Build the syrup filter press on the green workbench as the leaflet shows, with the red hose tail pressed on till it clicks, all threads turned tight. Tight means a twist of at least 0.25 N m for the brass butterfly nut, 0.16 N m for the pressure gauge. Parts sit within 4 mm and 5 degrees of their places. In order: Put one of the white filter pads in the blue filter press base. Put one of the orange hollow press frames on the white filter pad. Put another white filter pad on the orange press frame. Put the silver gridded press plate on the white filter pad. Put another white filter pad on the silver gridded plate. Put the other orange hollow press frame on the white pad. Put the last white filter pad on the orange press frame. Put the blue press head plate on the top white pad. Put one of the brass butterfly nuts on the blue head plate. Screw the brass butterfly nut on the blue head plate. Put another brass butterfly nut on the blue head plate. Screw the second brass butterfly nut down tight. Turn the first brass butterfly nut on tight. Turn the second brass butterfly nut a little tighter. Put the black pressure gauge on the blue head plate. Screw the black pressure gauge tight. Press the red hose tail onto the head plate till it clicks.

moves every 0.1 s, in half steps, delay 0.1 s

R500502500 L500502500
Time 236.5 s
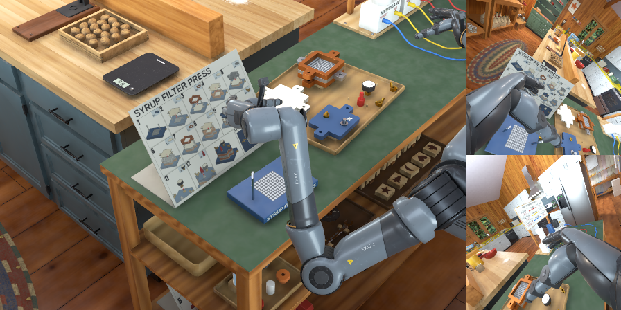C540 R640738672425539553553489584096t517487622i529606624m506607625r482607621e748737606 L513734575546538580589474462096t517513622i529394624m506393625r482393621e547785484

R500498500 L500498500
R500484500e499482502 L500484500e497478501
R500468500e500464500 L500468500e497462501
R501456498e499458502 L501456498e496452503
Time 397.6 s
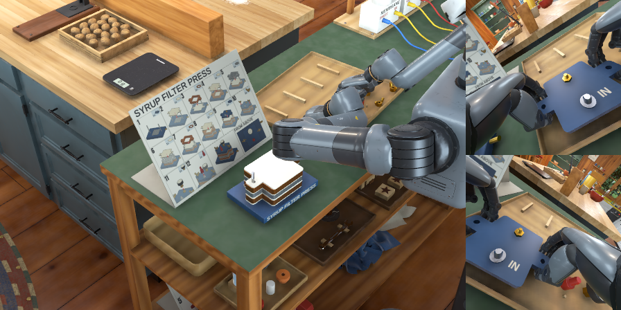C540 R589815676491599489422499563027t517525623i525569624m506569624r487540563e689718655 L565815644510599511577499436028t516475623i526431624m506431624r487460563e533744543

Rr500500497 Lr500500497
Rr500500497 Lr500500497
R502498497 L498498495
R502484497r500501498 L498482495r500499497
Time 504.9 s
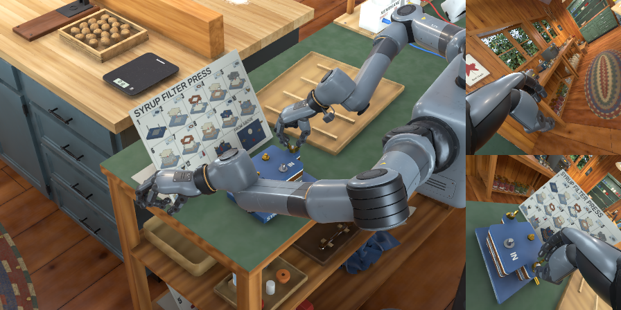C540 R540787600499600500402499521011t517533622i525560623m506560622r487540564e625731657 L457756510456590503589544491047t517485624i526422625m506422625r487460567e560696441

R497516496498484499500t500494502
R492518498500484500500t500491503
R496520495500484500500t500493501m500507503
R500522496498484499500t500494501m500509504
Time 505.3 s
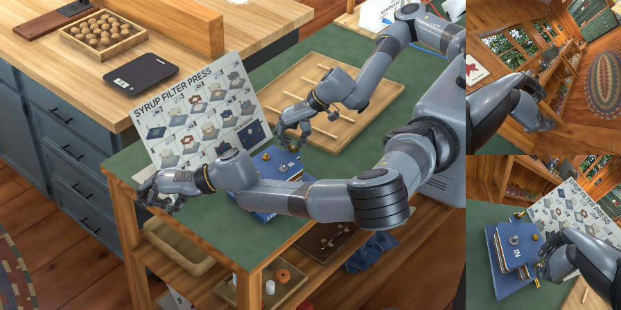C540 R539787600499600500401499510021t516526624i525567624m506560620r487540566e628730658 L457756510456590502590544491047t517485624i526422625m506422625r487460567e560697441

R501524494499486497500m500511505
R499524493499490497500t501499500m500513506
R499524493497494496500t501502500m500514507
Rt500504499m500515508
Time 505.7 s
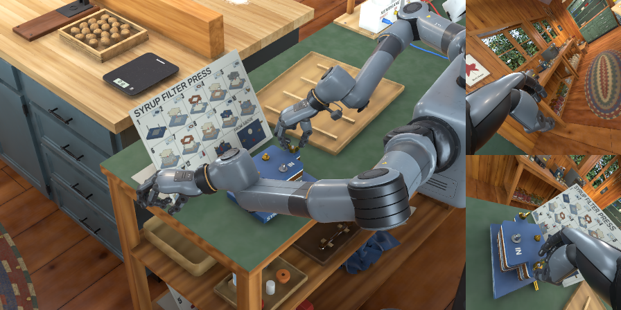C540 R539788600498600500400498502024t517523624i525567625m506559620r487540566e629730658 L457756510456590502589544491047t517485624i526422625m506422625r487460567e560697441

Rt500504499m500517508
Rt500504499m500519509
Rt502509500m500496502
R498524495498500495500t503514500m500494501
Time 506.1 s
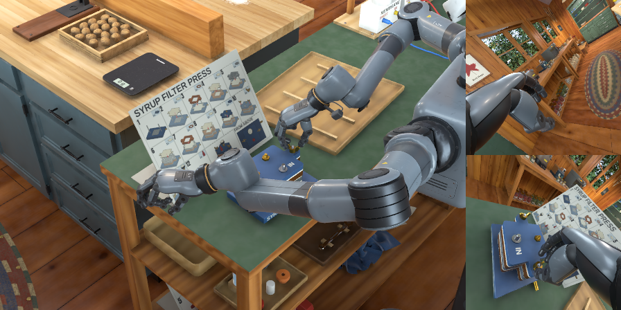C540 R539788600497600500400497502022t516526624i525567625m506560621r487540566e629730658 L457756510456590502589544491047t517485624i526422625m506422625r487460567e560697441

R498526495
Rm500493500
Rm500493500
hold
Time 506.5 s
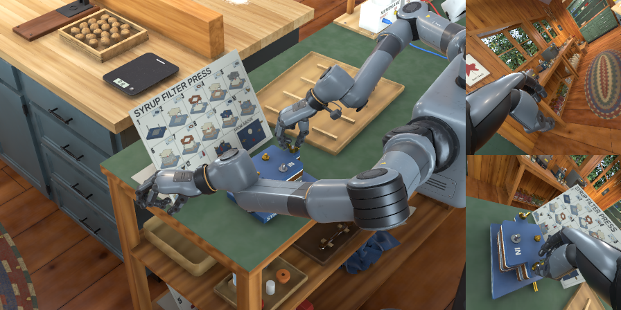C540 R539788601498600501400498501009t516533625i525567625m506550618r487540566e629730658 L457756510456590502590544491047t517485624i526422625m506422625r487460567e560697441

Rm500494500
hold
hold
hold
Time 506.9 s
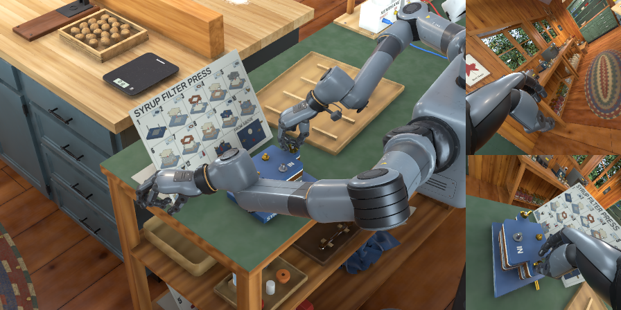C540 R539789600499600500400499502005t516534624i525567625m506544617r487540566e629730658 L457756510456590502590544491047t517485624i526422625m506422625r487460567e560697441

hold
R499512493498516499500e515498506
R498510492498532499500e504508500
R498510492499536497500e501514498
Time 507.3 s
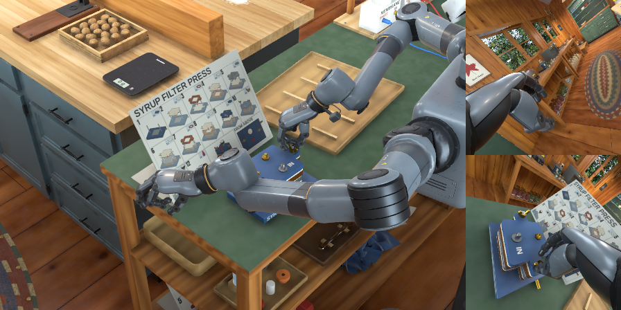C540 R539789600499600500401499516005t516534624i525567625m506544618r487540566e627731658 L457756510456590502590544491047t517485624i526422625m506422625r487460567e560697441

R497510494499538497500e499514497
R497510494501538498500e497514496
R497510494500536500500e501512498
R497510494498522499500
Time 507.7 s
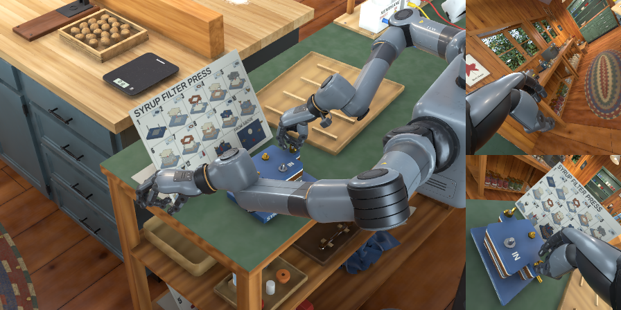C540 R539789600499600500409499541005t516534625i525567625m506543618r487540566e622734655 L457756510456590502590544491047t517485624i526422625m506422625r487460567e560697441

hold
hold
R498510495500502500500
R497510494500508500500
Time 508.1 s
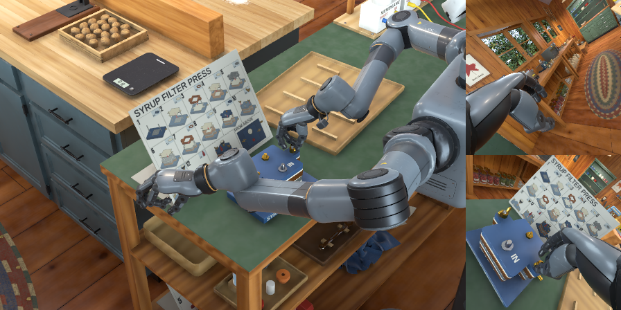C540 R539789600499600500410499543005t516534625i525567625m506543618r487540566e621734654 L457756510456590502590544491047t517485624i526422625m506422625r487460567e560697441

R497510494499522497500
R497510494499534497500
R496510495500538500500
R496510495500538500500
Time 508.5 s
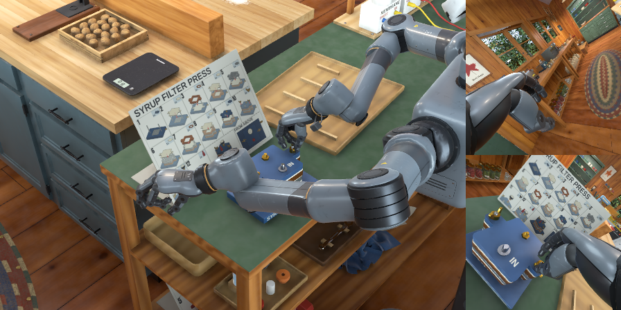C540 R539789600499600500420499560005t516534625i525567625m506543617r487540566e617737651 L457756510456590502590544491047t517485624i526422625m506422625r487460567e560697441

R496510495498538499500m500510505e497508496
R496510495498538499500m500511506
R496510495500538500500m500511506
R495510497500538500500m500512506
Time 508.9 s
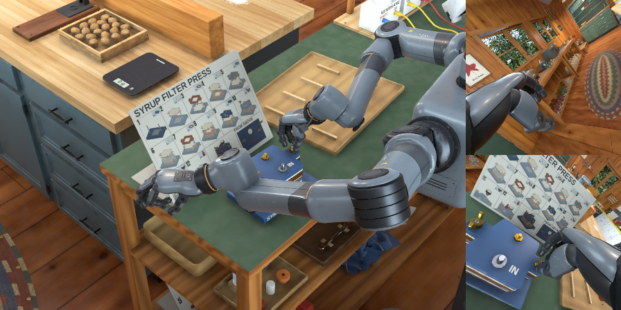C540 R539789600499600500440499580005t516535624i525567625m506546618r487540566e611740646 L457756510456590502589544491047t517485624i526422625m506422625r487460567e560697441

R494512499498532499500m500512506
Rm500512506
hold
R498502499500500500500m500512506 L499506497
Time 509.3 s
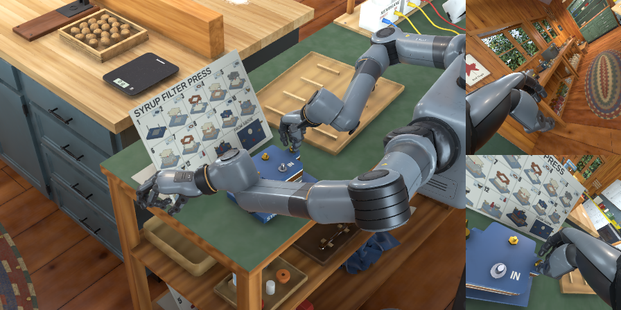C540 R539789600500600500451500587006t516535624i525567625m506548619r487540566e609742644 L457756510456590503589544491047t517485624i526422625m506422625r487460567e560697441

L498506499
Rm500512506
Rm500511505
Rm500510505
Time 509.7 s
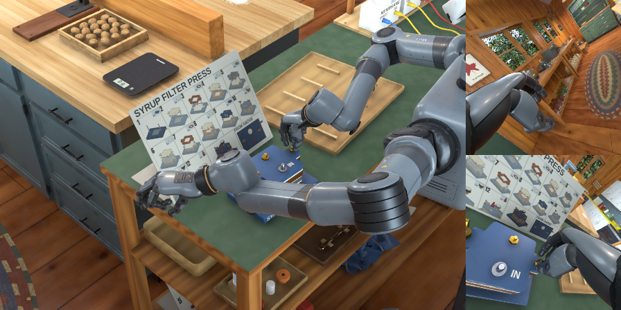C540 R539789599500600500451500587007t517536624i525567625m506551621r487540566e609741644 L457756509456590503589544492047t517485624i526422625m506422625r487460567e560697441

Rm500500501
hold
Rt500501500
Rt500500499m500502500
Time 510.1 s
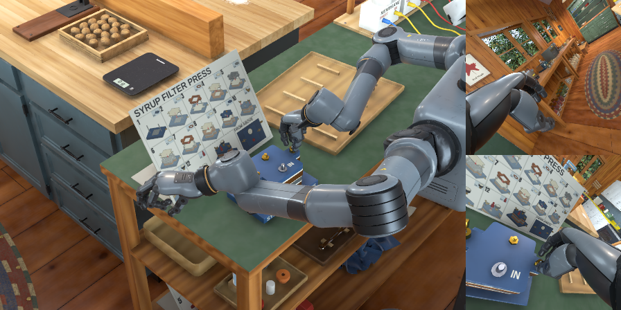C540 R539789600500600500451500587007t517535624i525567625m506549620r487540566e610741645 L457756510456590503589544491047t517485624i526422625m506422625r487460567e559697441

Rt500499500i500502500m500504501
Ri500503500m500505501
Rt501498500i500503500m500506502
Rt501495500i500505500m500512503
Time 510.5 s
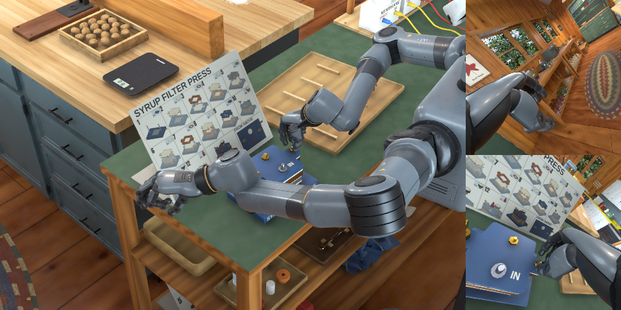C540 R539789600500600500451500587011t516532624i526570625m506549619r487540566e610741645 L457756510456590503589544491047t517485624i526422625m506422625r487460567e559697441

Rt501486499i501510500m500523505
Rt501485498i501508500m500528506
Rt500491499i500504500m500530506
R497506505t499498500i500499500m500531507
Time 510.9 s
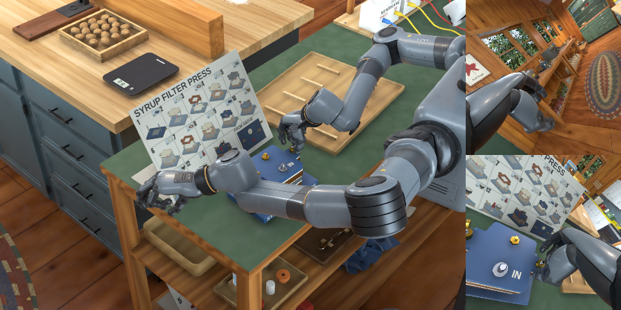C540 R539789598500600500451500587034t517519623i526578625m506561619r487540566e610741645 L457756509456590503589544492047t517485624i526422625m506422625r487460567e559697441

Rt499502500i500496500m500531506
Ri500496500m500530506
Ri500495500m500529506 L496504516498500499500
Rt500501500m500529506
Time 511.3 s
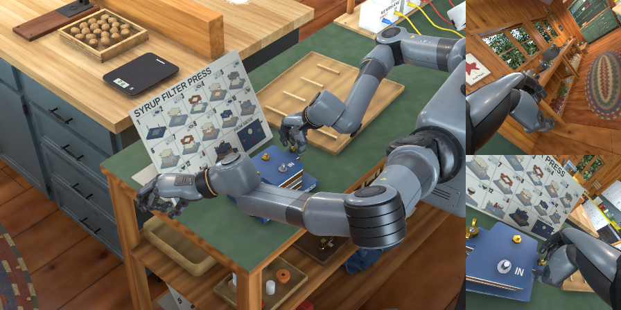C540 R539788597500600500450500587033t517521623i526574625m506566620r487540566e611741646 L457756509456590503590544492047t517485624i526422625m506422625r487460567e557698442

Rm500531506
Rm500534506
Rm500535506 L497506505
R495512522m500536505
